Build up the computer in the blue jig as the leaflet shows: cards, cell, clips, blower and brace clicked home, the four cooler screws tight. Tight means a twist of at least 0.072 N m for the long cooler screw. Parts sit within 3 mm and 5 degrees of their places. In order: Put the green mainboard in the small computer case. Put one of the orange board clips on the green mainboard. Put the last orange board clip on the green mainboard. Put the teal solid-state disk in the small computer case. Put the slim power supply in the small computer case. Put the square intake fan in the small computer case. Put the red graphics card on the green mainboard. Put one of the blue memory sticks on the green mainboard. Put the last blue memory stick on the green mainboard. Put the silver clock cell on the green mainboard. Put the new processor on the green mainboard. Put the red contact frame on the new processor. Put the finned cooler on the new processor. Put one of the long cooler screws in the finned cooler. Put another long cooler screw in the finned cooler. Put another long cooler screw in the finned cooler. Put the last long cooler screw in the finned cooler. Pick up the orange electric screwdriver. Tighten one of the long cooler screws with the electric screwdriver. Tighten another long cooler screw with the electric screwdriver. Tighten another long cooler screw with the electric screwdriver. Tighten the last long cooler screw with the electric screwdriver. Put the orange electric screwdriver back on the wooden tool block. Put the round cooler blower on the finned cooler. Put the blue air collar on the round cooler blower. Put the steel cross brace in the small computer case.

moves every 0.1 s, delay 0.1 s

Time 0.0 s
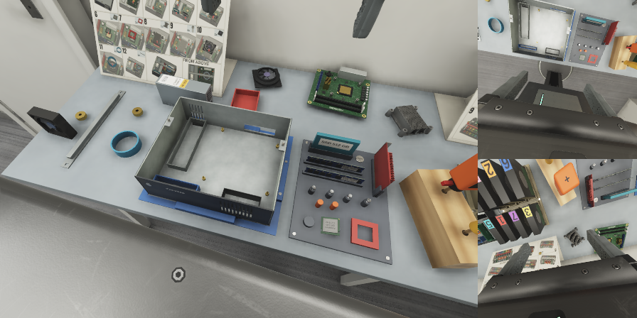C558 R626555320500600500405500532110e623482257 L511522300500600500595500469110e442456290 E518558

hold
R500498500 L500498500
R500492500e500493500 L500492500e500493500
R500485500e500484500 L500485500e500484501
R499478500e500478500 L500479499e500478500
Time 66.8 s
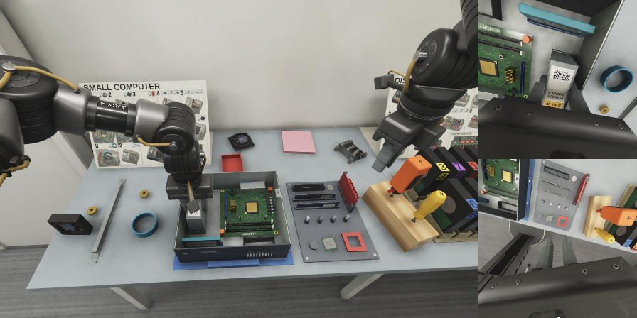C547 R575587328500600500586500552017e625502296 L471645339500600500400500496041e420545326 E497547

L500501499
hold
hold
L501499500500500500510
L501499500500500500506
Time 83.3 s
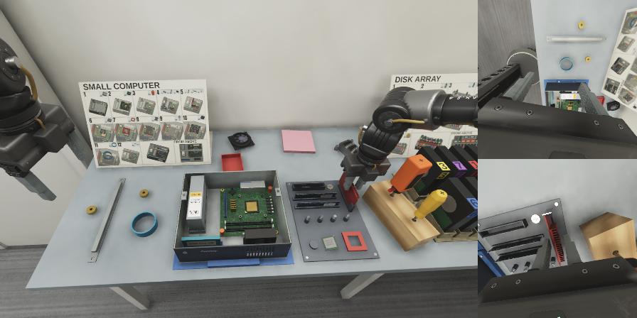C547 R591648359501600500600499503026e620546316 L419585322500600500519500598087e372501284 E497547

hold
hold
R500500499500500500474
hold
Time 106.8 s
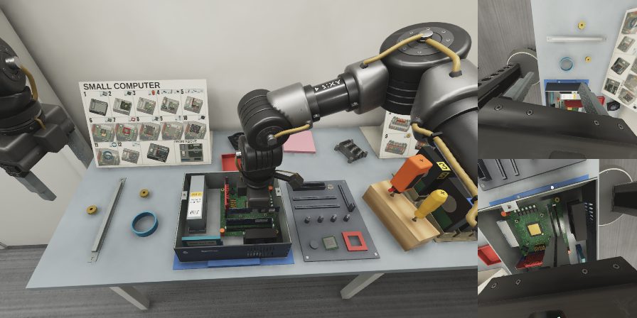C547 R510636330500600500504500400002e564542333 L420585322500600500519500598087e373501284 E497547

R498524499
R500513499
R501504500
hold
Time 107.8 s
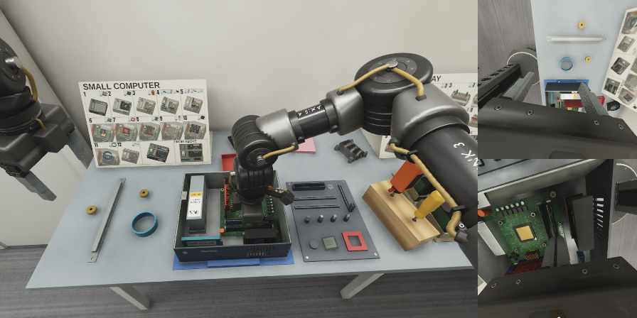C547 R509646329500600500504500400002e563548333 L419585322500600500519500598087e373501284 E497547

R501509500
R500510500
R500510500e497505500
R500508500e497503500
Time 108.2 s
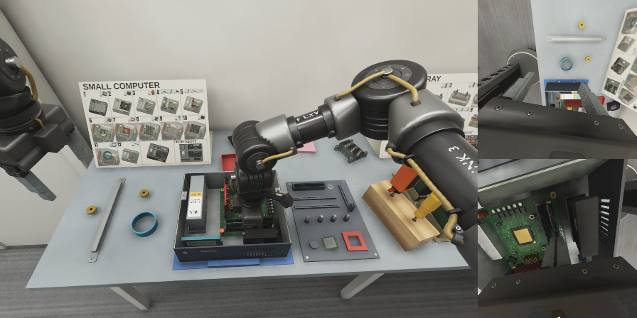C547 R509649329500600500504500400002e562551333 L419585322500600500519500598087e372501284 E497547

hold
R500504500
hold
hold
R500505500
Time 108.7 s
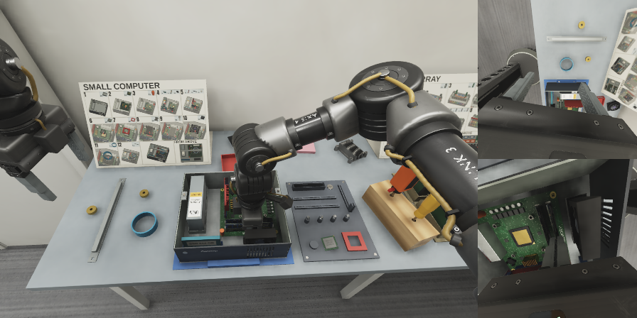C547 R509650329500600500504500400002e562551333 L419586322500600500519500598087e373501285 E497547

R500508500
R500511500
R500514500
R500516500
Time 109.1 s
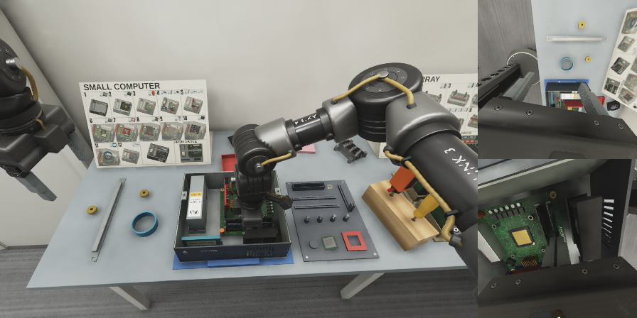C547 R509651330500600501504501400002e562552334 L419586322500600500519500598087e372501285 E497547

R501518500
hold
hold
R501510500
R501506500
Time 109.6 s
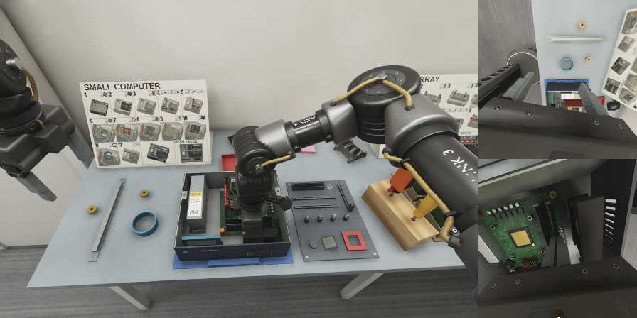C547 R509652330500600501504501400002e562553334 L419586322500600500519500598087e373501285 E497547

R501501500
R500497500
hold
R500497500
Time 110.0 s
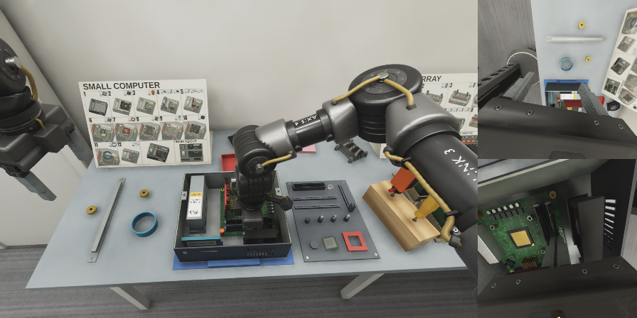C547 R510652329500600500504500400002e562552333 L419585322500600500519500598087e373501284 E497547

hold
hold
R500497500500500500510
R500497500500500500507
hold
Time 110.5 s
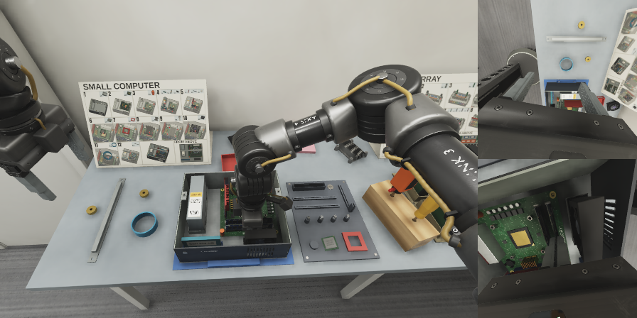C547 R510652329500600500504500400002e562552333 L419585322500600500519500598087e373501284 E497547

hold
R501500500
R501497500
R500492500
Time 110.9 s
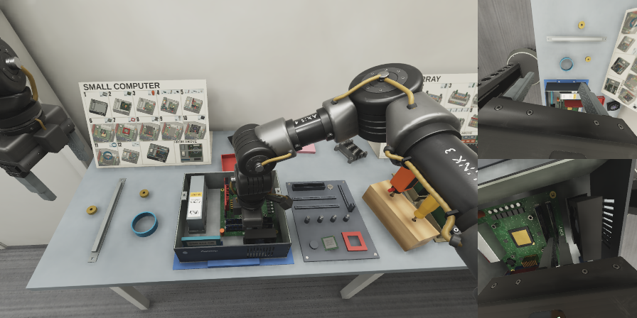C547 R510651329500600500504500400008e562551333 L419586322500600500519500598087e373501284 E497547

R500481500
R503471501500500500519
R510465505500502500500e513470499
R519464510500504500500
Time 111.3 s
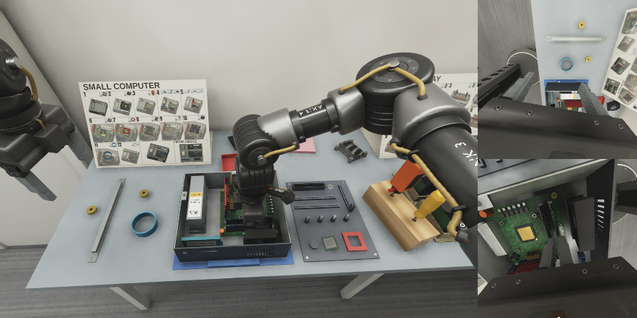C547 R510643330500600500504500400008e564547333 L419586322500600500519500598087e373501284 E497547

R530469516500506500500
R539477521500508500500
R544484524500509500500
R545490525500510500500
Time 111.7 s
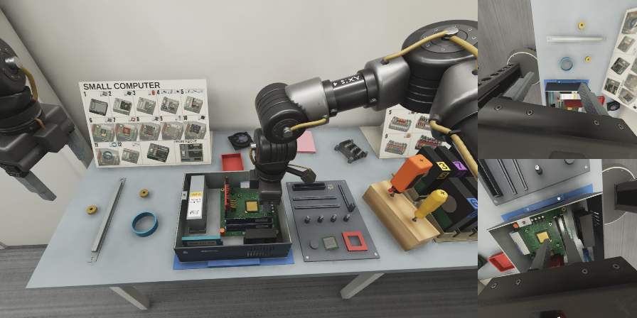C547 R522630336500600500495500400027e577536332 L419585322500600500519500598087e373501284 E497547

R547496526500510500500
R547500526500510500500e537498490
R547505526500510500500e530502491
R546509526500510499500e526505492
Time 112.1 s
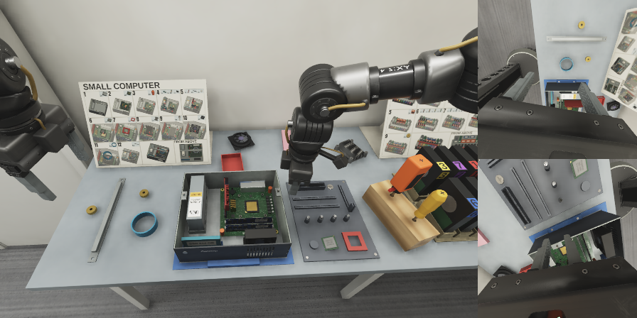C547 R541628347500600500481500402027e594534328 L419585322500600500519500598087e373501284 E497547

R545514525500509500500e524509492
R544518524500509500500
R544521524500509500500
R542523523501509500500
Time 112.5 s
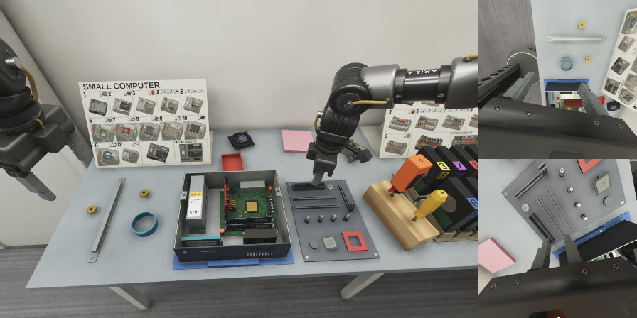C547 R563634358500600499466499406027e606539324 L419585322500600500519500598087e373501284 E497547

R539525521501509500500
R534526519501508499500
R524527513500505499500
R513526507
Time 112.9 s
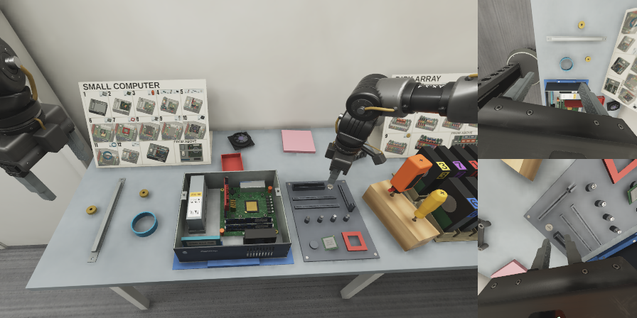C547 R577644366500600500455500411027e609545323 L419585322500600500519500598087e372501284 E497547

R504519503501501500500
R501511501
hold
hold
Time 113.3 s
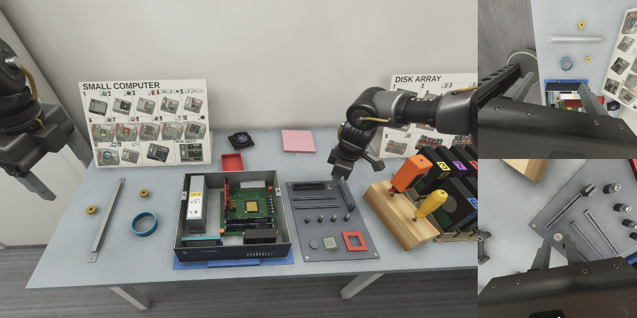C547 R581652368500600500453500412027e609551323 L419585322500600500519500598087e373501284 E497547

hold
hold
R500500500
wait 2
R500504500
R499508500
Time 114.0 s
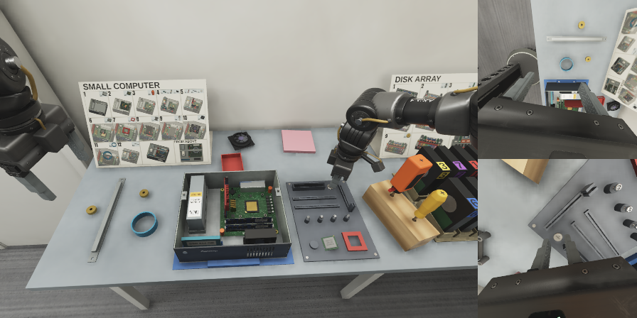C547 R581652368500600500453500412027e609551323 L419585322500600500519500598087e373501284 E497547

R499513500e494504503
R500515500e494507504
R500513500
R500509499
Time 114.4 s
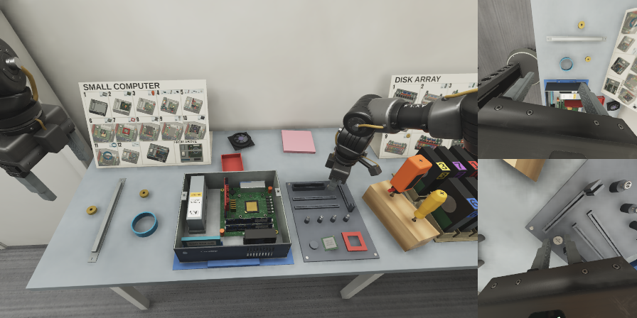C547 R581658368500600500453500412027e607555324 L419586322500600500519500598087e373501284 E497547

hold
hold
hold
R500502500500500500487
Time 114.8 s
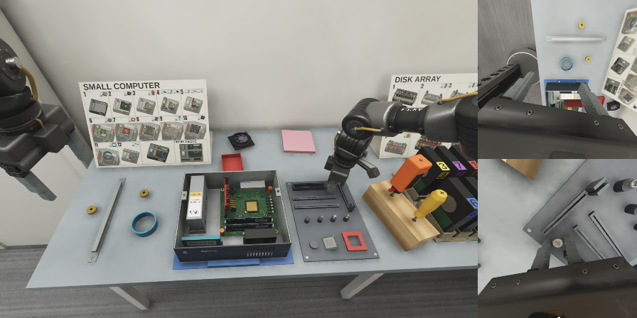C547 R581659368500600500453500412027e606555324 L419585322500600500519500598087e373501284 E497547

hold
R500502500500500500500
hold
hold
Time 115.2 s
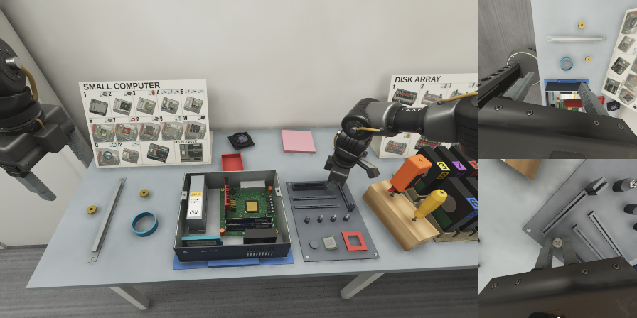C547 R581659368500600500453500412018e606555324 L419585322500600500519500598087e373501284 E497547

R501502500500500500493
R501502500500500500504
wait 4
R501498501
R501493501
R500483500
R498473499
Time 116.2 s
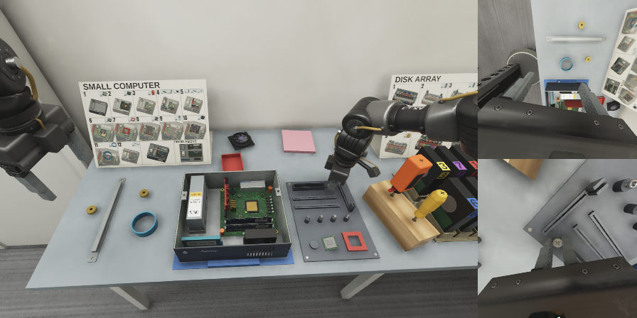C547 R581657368500600500453500412018e607553323 L419585322500600500519500598087e372501284 E497547

R488468498500498500500
R476468498500495500500
R464471497501493500500
R455473497501492500500e479481508
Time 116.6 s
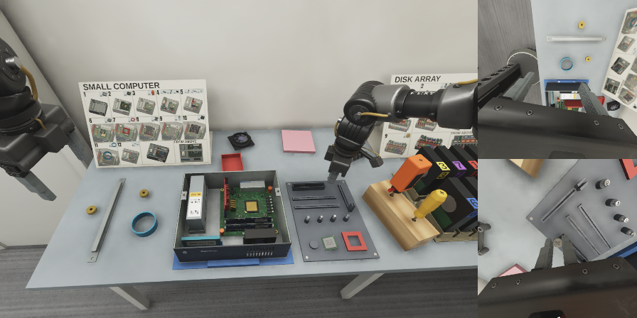C547 R576646368500600501456501410018e607547324 L419585322500600500519500598087e372501284 E497547

R451475496501491500500e472482510
R450478496501491500500e469484510
R449480495501491500500
R449483495501491500500
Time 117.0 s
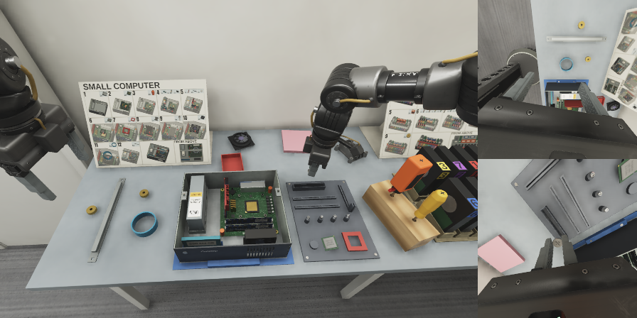C547 R556635367500600503468502405018e597539327 L419585322500600500519500598087e373501284 E497547

R448488496501491500500
R446491496501490500500
R447495495502490500500
R446499495502490500500e454498504
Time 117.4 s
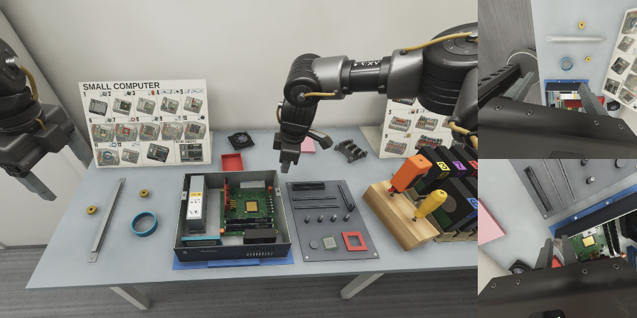C547 R534630365500600504481504402018e581536331 L419585322500600500519500598087e373501284 E497547

R445503495502490500500
R447506496502491499500
R451510496501491499500
R458515497501492500500
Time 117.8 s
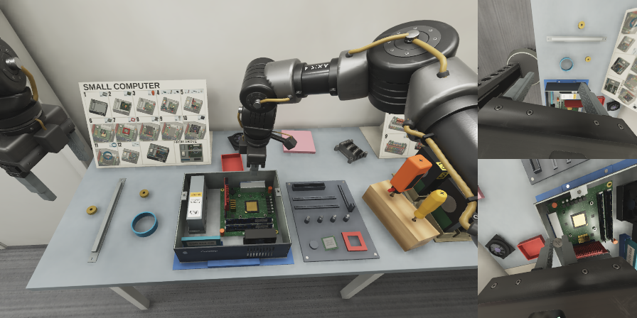C547 R511630363500600507496507400018e561537332 L419586322500600500519500598087e373501284 E497547

R472523498501495500500
R486530499501498500500
R496535500
R500534500
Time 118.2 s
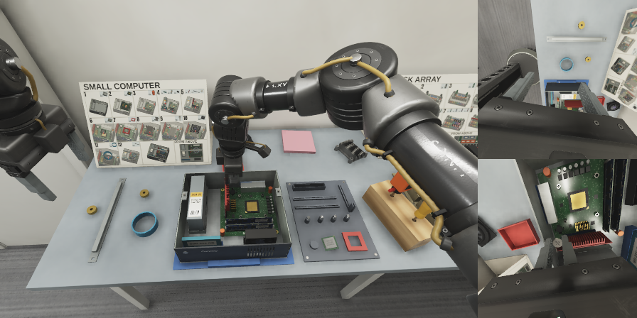C547 R498640362500600507504507400018e547545331 L420586322500600500519500598087e373501284 E497547

R500524500
R500513500
R500505499
hold
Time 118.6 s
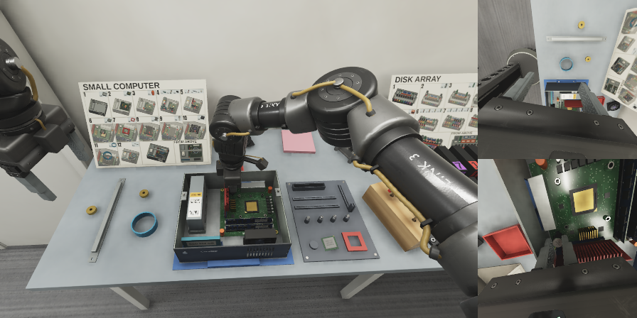C547 R498651362500600508504508400018e545553331 L419586322500600500519500598087e373501284 E497547

hold
hold
hold
hold
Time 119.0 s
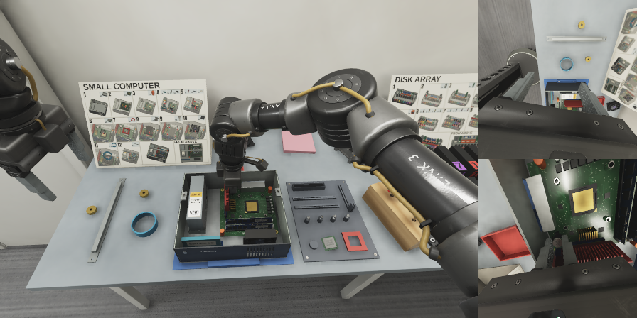C547 R498651362500600508504508400018e545553331 L419586322500600500519500598087e373501284 E497547

R500502500
R500505501
R501507501e498502499
R501508501
R500507500
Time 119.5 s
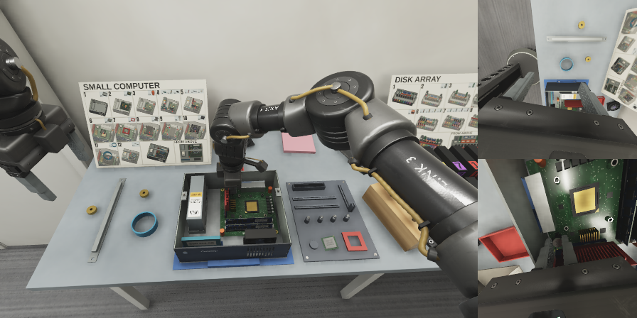C547 R498653362500600508504508400018e544554330 L419586322500600500519500598087e373501284 E497547

R500505499
hold
R500501500
hold
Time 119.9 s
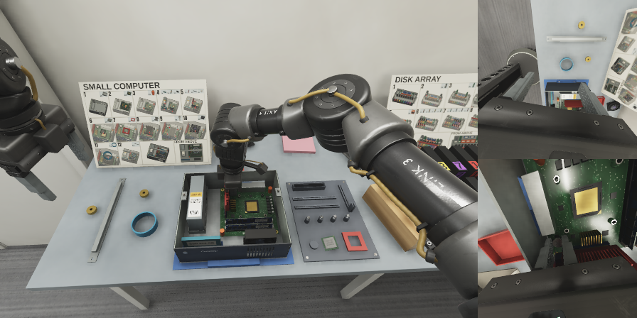C547 R498655362500600508504508400018e544555330 L419586322500600500519500598087e373501284 E497547

hold
R501500500500500500510
R501500500500500500504
hold
hold
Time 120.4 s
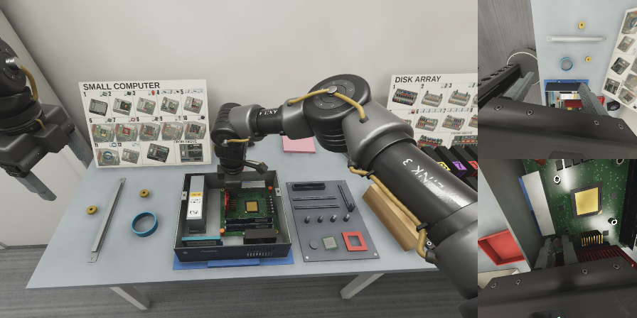C547 R498655362500600507504507400025e544555331 L419586322500600500519500598087e373501284 E497547

R500501502
hold
hold
R500498501
R500496501
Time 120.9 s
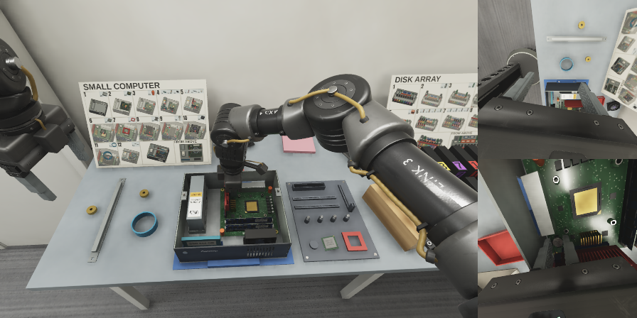C547 R498655362500600508504508400022e544555331 L419586322500600500519500598087e373501284 E497547

R500494501
R500494501
R500495501
hold
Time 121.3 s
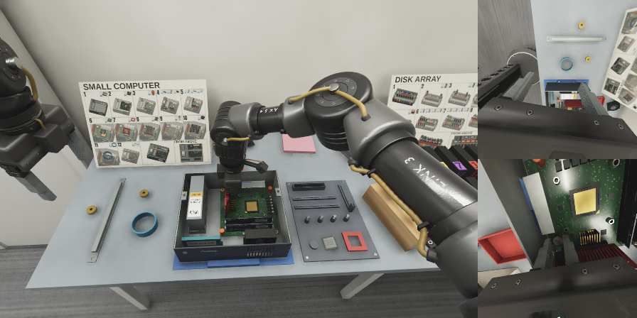C547 R498653362500600507504507400022e544554331 L419586322500600500519500598087e373501284 E497547

hold
R500499501500500501478
hold
hold
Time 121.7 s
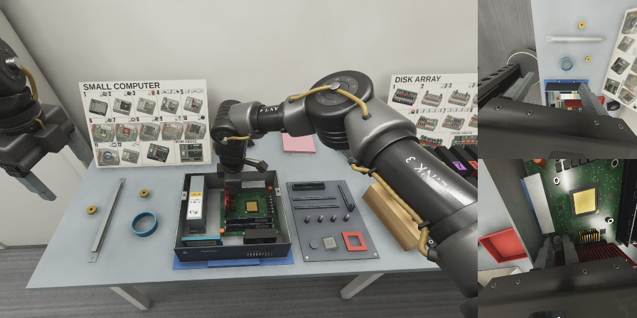C547 R498653362499600507504507400022e545554331 L419586322500600500519500598087e373501284 E497547

R500499501501500500500
hold
hold
R500500500
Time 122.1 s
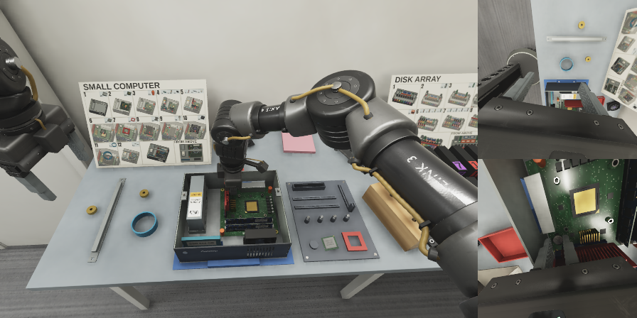C547 R498652362499600508504508400008e545554331 L419586322500600500519500598087e373501284 E497547

hold
hold
R499502500
R498504500
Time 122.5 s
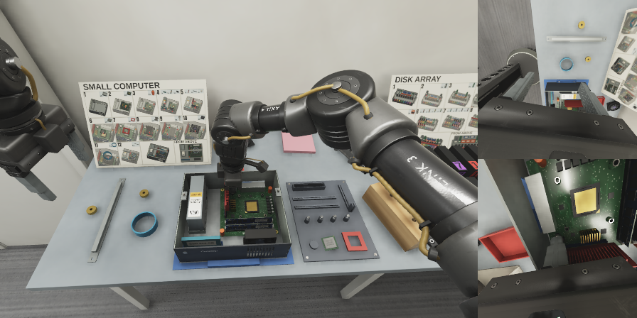C547 R498653363499600508504508400000e545554331 L419586322500600500519500598087e373501284 E497547

R498505499
R499505499
hold
R500501500
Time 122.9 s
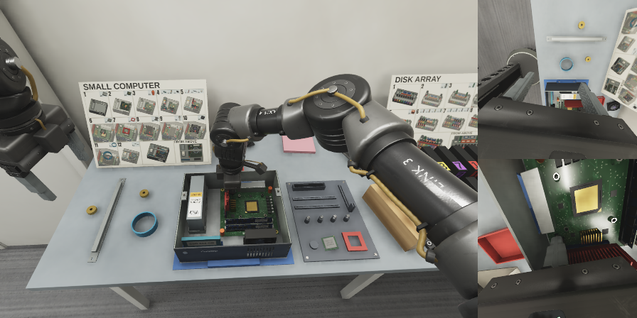C547 R497655362499600508504508400000e544555330 L419586322500600500519500598087e373501284 E497547

hold
hold
R500503500
R500506500
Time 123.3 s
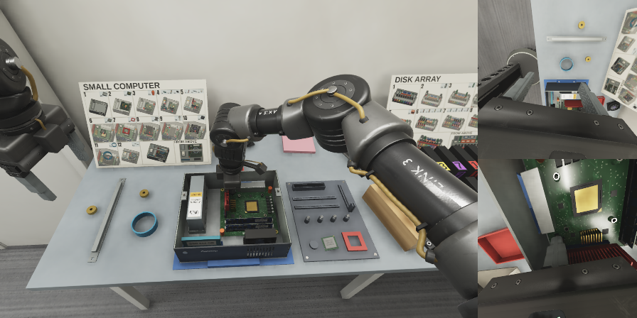C547 R497655363499600508504508400000e544556330 L419586322500600500519500598087e373501284 E497547

R500508500
R500511500
R500513500
R500515500
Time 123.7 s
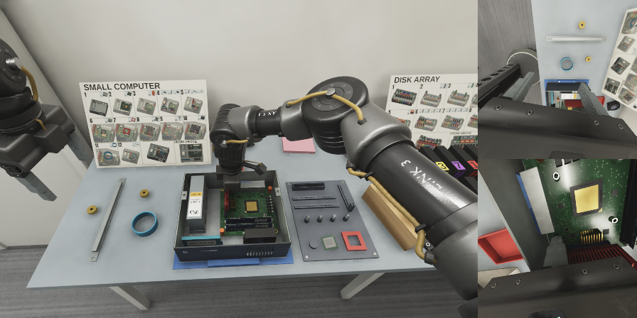C547 R497655363499600509504509400000e543556331 L419585322500600500519500598087e372501285 E497547

hold
hold
R501512500
R501506500
R501491500
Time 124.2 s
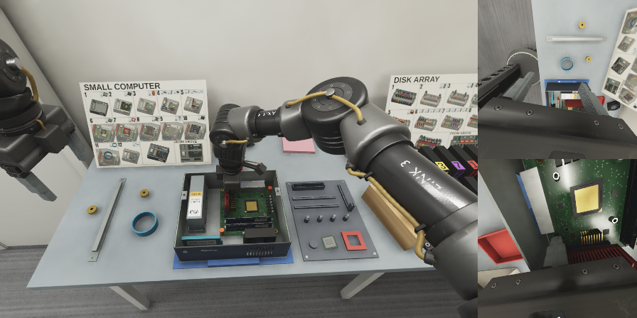C547 R497655364499600509504509400000e543556331 L419586322500600500519500598087e372502285 E497547

R500473500
R500456500500500500500e506466502
R502451498500499500500e507462501
R505457495500493499500
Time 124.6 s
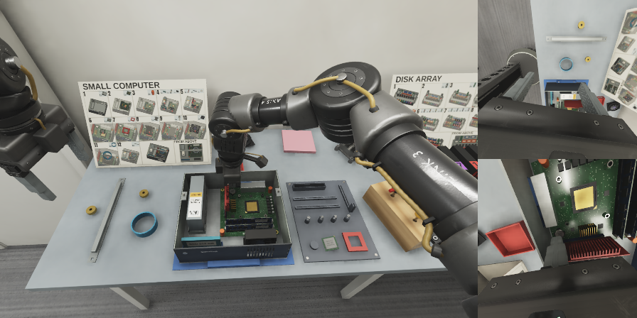C547 R497645362499600508504508400000e546548330 L419585322500600500519500598087e373501284 E497547

R511468493499485497535
R520478489499474495500
R527483484498465494500
R532487480497459493500
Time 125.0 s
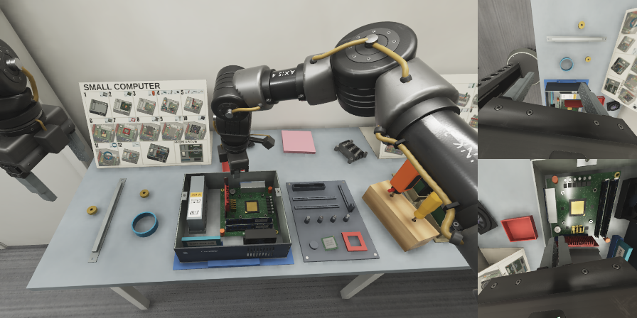C547 R502631359502600508526507404013e551536331 L419586322500600500519500598087e373501284 E497547

R534489478497456493500e520473496
R534492478496454493500
R534494478495454493500
R534497479495454493500
